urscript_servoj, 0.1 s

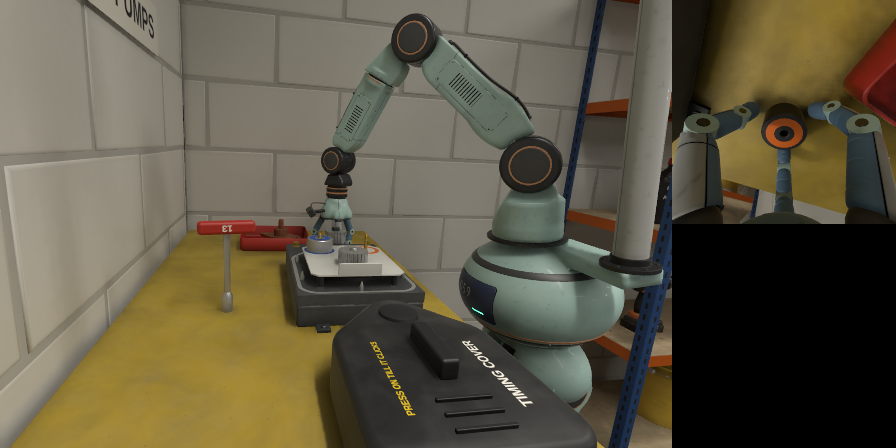R joints 37 35 111 8 29 45, 355 -285 868, 0 0 -100, 1 -100 0, 63, tips 0 -40 147, 34 20 146, -34 20 146. Torso joints 296. Base. Camera 547 748 1161, -18 -96 -21, -98 17 5
servoj([0.6497, 0.6114, 1.9416, 0.1367, 0.4999, 0.7907])
rq_move(142)
set_thumb([0.000, -0.040, 0.147])
set_index([0.034, 0.020, 0.146])
set_middle([-0.034, 0.020, 0.146])
set_torso([0.296])
set_base([0.000, 0.000, 0.0000])

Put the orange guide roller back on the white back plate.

rq_move(182)
set_thumb([0.000, -0.027, 0.147])
set_index([0.024, 0.014, 0.146])
set_middle([-0.024, 0.013, 0.146])
set_base([0.000, 0.000, -0.0001])
